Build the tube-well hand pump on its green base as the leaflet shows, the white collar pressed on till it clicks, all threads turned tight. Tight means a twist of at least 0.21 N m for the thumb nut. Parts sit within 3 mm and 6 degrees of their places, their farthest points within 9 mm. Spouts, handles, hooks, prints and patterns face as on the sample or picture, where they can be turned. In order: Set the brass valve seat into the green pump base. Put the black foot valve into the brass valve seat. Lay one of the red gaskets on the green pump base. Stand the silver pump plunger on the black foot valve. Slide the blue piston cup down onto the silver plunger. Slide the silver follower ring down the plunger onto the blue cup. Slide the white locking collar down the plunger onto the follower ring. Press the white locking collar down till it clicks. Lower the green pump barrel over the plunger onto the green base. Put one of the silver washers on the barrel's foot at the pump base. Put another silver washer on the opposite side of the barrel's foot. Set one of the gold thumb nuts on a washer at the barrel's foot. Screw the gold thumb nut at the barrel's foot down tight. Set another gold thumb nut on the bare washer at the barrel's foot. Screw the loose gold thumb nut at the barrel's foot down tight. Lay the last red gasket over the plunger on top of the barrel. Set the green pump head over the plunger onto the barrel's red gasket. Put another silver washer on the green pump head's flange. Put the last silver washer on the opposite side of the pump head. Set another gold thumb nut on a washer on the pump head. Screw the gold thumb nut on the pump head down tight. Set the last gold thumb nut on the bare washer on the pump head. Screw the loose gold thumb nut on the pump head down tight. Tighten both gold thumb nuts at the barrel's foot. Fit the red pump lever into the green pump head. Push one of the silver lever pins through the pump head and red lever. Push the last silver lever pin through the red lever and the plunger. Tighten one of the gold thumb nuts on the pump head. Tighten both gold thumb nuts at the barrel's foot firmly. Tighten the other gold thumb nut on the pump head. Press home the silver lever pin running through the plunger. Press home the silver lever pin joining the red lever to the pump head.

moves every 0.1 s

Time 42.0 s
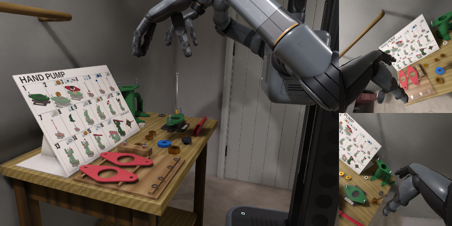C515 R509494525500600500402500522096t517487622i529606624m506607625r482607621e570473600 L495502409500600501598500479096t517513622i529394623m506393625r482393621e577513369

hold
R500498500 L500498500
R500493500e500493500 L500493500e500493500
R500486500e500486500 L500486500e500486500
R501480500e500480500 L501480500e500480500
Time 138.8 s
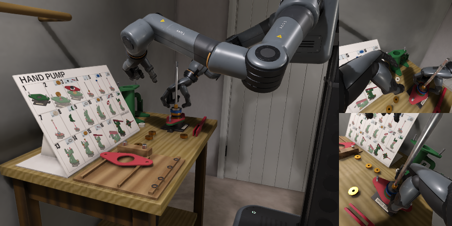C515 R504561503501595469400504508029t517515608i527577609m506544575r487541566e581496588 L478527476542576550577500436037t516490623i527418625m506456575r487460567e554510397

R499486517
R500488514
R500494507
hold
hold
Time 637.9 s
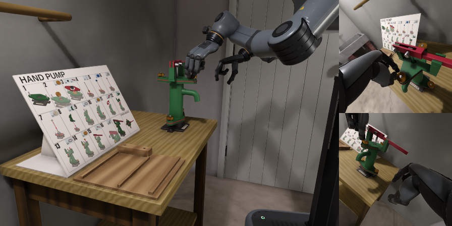C515 R560536540474595485404476512024t517519623i526574625m506544575r487540566e676488586 L521525490489597521576495565000t513451617i525437625m506456570r487459563e576495414

Lt501527507i501494500m500500501r500500501
Lt501533507i500494500m500500503r500500502
Lt505538508i500496500m500500503r500500503
Lt507542507i500498500m500500503
Lt509545506r500500502
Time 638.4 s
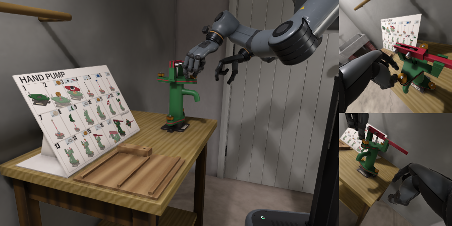C515 R560536540474595485404476512024t517519623i526574625m506544575r487540566e676488586 L521525489489597521576495565000t513458618i526429625m506456573r487459566e576494413

Lt508547504
Lt509549503m500500501
R501501505 Lt510549502
L505503516t513539500
L499500504t499491501
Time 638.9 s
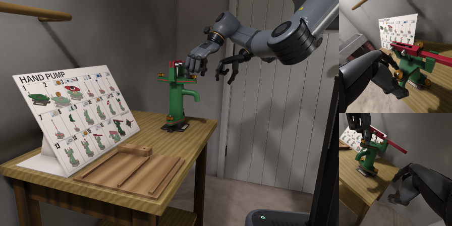C515 R560536541474595484404476513024t517519623i526574625m506544575r487540566e677488585 L523525494489597522577494564048t524507622i526429625m506457575r487459567e575495415

R499500497 L499501496t494474502
R499499495 L499500493t493473501
R499499497 Lt496484499
R500500501500499500500
Lt499497500
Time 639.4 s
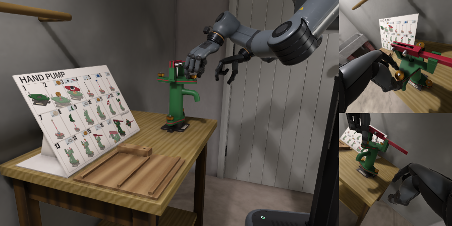C515 R560536540474595485404476512024t517519623i526574625m506544575r487540566e676488586 L522525492489597522577494564021t517480624i526430625m506456575r487459567e576495414

R500500501500500500500 L500500501
L500500500
hold
hold
R501500502 L500500503
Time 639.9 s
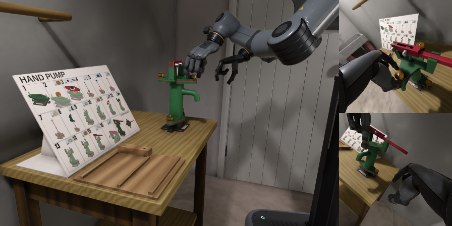C515 R560536540474595484404476512024t517519623i526574625m506544575r487540566e676488586 L522525492489597522576494564019t517478624i526430625m506456575r487459567e576495414

L500500504
L500500503501500499500
hold
L500501500
hold
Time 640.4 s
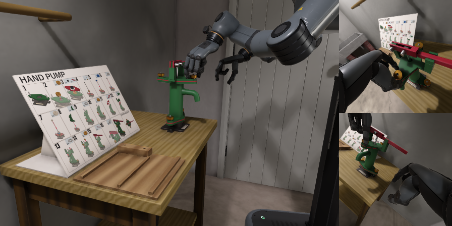C515 R560536541474595484404476512024t517519623i526574625m506544575r487540566e676488586 L522525493490597523576493564019t517478624i526429625m506456575r487459567e575495415

hold
L501500500498500503500t500495500i499505500
L501500500497500504500
L501500500498500503500t500495500i499506500
Lt500500499i499506500
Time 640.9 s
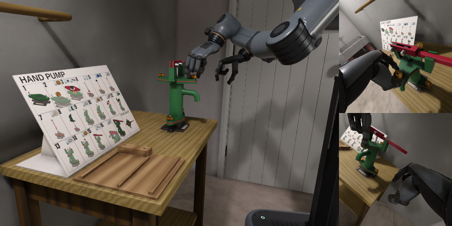C515 R560536541474595484404476512024t517519623i526574625m506544575r487540566e676488586 L522525493486597520577498564013t517474624i525433626m506456575r487459567e575495415

Lt501494499i500507498
Lt502482495i499518493m500500497r500500498
Lt503471490i498528487r500500497
Lt504470489i498529487m500500497
Lt505470489i498529487m500500497r500500497
L501499499t506471489m500500497r500500497
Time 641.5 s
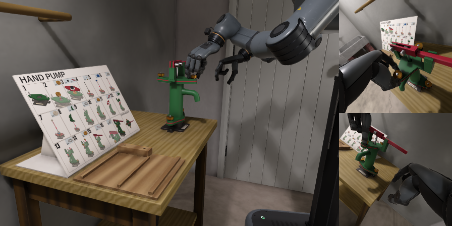C515 R560536541474595484404476512024t517519623i526574625m506544575r487540566e676488586 L522526494486597520577498564009t515471623i525435625m506456571r487459563e575495415

R500500499 L501499498m500500497
Lm500500497r500500497
hold
Lm500500497r500499497
hold
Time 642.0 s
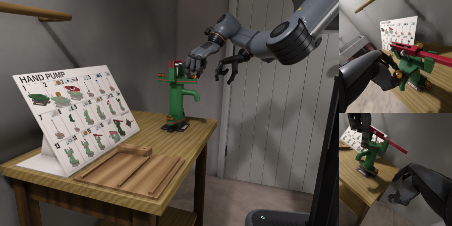C515 R560536541474595484404476512024t517519623i526574625m506544575r487540566e676488586 L522526493486597520577498564009t515471623i525435625m506456567r487459559e575495415

Lm500500497r500499498
L500499498500501500500
L500499498500504500500
L500499498500508500500t507471489m500499499r500499499
L500500498500510501500
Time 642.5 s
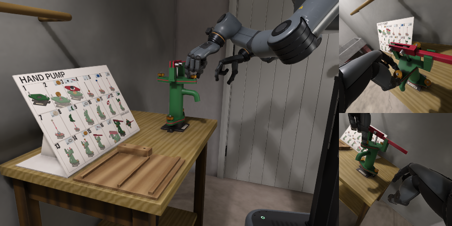C515 R560536541474595484404476512024t517519623i526574625m506544575r487540566e676488586 L522526493488597521580498560009t516471623i525436625m506456564r487458557e575494413

L500499498500510501500
L499499499500510500500
L499499499500510500500
L500499499500507500500
hold
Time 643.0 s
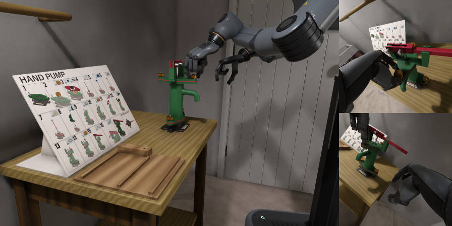C515 R560536540474595484404476512024t517519623i526574625m506544575r487540566e676488586 L522526493491597522589498545010t518472623i525436625m506455563r486457557e576492408

L500499500
hold
Lt502471489
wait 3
Le497497498
hold
hold
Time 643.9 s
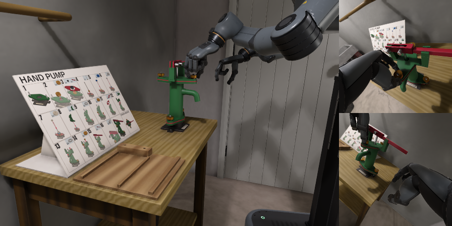C515 R560536540474595484404476512024t517519623i526574625m506544575r487540566e676488586 L522526493491597522589498545010t518472623i525436625m506455563r486457557e575492408

hold
L500499500500504500500
L500499500500508500500
L499499499500509500500
L499499499500509500500
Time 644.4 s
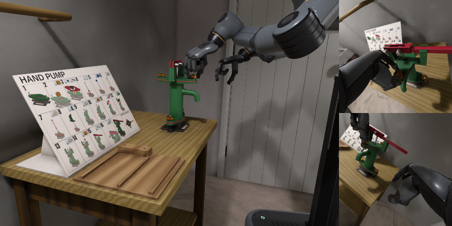C515 R560536540474595484404476512024t517519623i526574625m506544575r487540566e676488586 L522526493493597523593498537010t518472623i525436625m506455563r486457557e575490405

L500499499500509501500
L500499499500509501500
hold
L500499500
Lt501471489
hold
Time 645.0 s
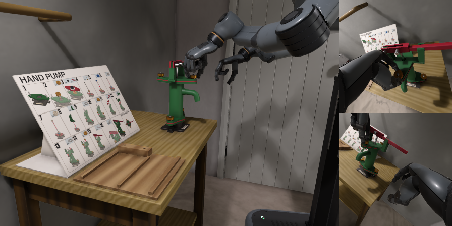C515 R560536540474595484404476512024t517519623i526574625m506544575r487540566e676488586 L522526493495597524596499528010t518472623i525436625m506455563r486457557e575489402

L500499500501502500500
L500499500500505500500
L499499499500509500500
L499499499500511500500
L499499499500511500500
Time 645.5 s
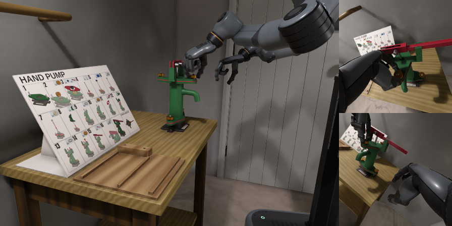C515 R560536541474595484404476512024t517519623i526574625m506544575r487540566e676488586 L522525493498597524599498516010t517472623i525436625m506455563r486457557e576487399

L499499500500511500500
L499499500500510500500e499490490
L500499500501507500500
L500499500
hold
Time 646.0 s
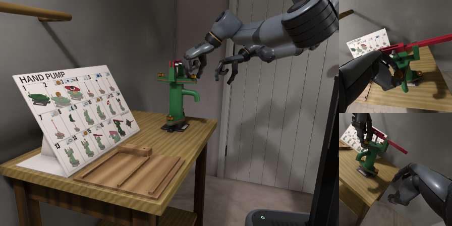C515 R560536540474595484404476512024t517519623i526574625m506544575r487540566e676488586 L522525493501597525600498506010t517472623i525436625m506455563r486457557e576484396

hold
hold
L500499500500504500500
L500499500500507500500
L500499500500509501500
L500499500500508501500
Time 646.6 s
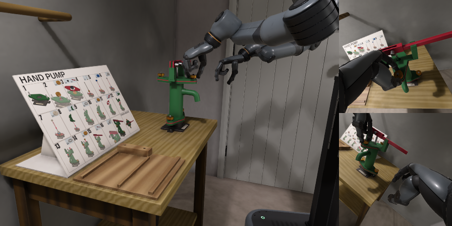C515 R560536540474595484404476512024t517519623i526574625m506544575r487540566e676488586 L521525493502597525600498499010t518472623i525436625m506455563r486457557e576483394

L500499500500506500500
Lt500471489
L500499500
hold
Lt499477492i498522491
Lt499492498i499508498
Lt500501500i500499500
Lt500501500i500499500
Lt500501500i500498500
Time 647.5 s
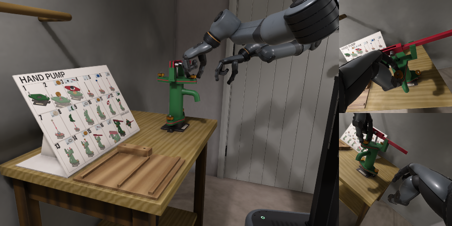C515 R560536540474595484404476512024t517519623i526574625m506544575r487540566e676488586 L521525493503597525600498494014t518475624i525434625m506455563r486457557e576482393

Lt500502500i500498500
Lt500506500i501495500m500500502r500501502
Lt499505500i500495500m500501506r500501505
Lt499503500i500497500m500500506r500502506
Lm500500506r500502506
